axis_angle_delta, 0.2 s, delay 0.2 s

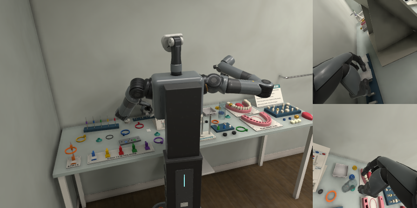R 420 -431 1181, 0 1 -100, 95 -32 0, 17, tips 17 23 124, 26 69 125, 6 44 75, -13 40 67. L 595 157 894, 0 -4 -100, -33 94 -3, 12, tips 17 -26 108, 25 -64 109, 6 -45 65, -13 -42 58. Base. Camera -1190 234 1754, 91 -8 -40, -11 -99 -4

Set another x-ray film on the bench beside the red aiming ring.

right position: -0.1 0.0 0.0; rotation: -0.61 -0.79 -0.01 0.1; gripper: 1.6; thumb: 0.0 -0.1 0.0; index: 0.0 -0.1 0.0; middle: 0.0 0.0 0.0; ring: 0.0 0.0 0.0
left position: -9.4 3.5 1.1; rotation: 0.10 0.24 0.97 0.7; gripper: 0.0; thumb: 0.1 -0.3 -0.1; index: 0.0 0.5 -0.2; middle: 0.0 0.0 0.0; ring: 0.0 0.1 0.1
base: 0.0 0.0 0.0
